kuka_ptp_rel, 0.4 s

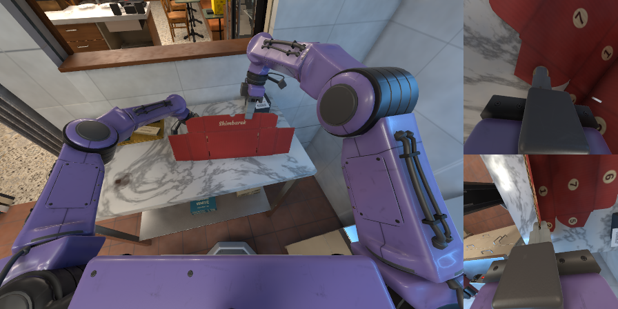R joints 126 -10 15 51 35 -101 -47, 590 -66 208, -19 13 -97, 98 8 -18, 3. L joints 96 20 50 51 -16 -63 -30, 663 143 19, 8 -42 -90, -84 -52 17, 0. Torso joints 807. Base. Head 0 55. Camera 119 -1 612, 57 0 -82, 0 -100 0

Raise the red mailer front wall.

R: PTP_REL {A1 -0.25, A2 0.11, A3 0.00, A4 -0.32, A5 -0.03, A6 -0.22, A7 0.03}
R: GRIP(0.0)
L: PTP_REL {A1 -0.39, A2 -0.55, A3 0.17, A4 -1.04, A5 0.28, A6 -0.49, A7 0.00}
